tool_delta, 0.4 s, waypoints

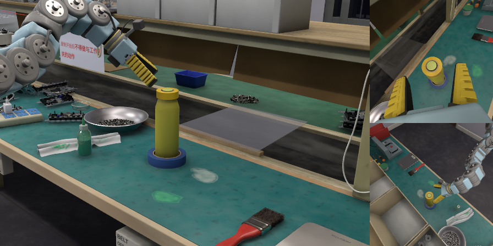R -77 279 1205, 72 69 4, 5 0 -100, 92. Base. Camera 524, 1 32 95, 100 -2 0

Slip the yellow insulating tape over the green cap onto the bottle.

R491500455499499500500 B500500500
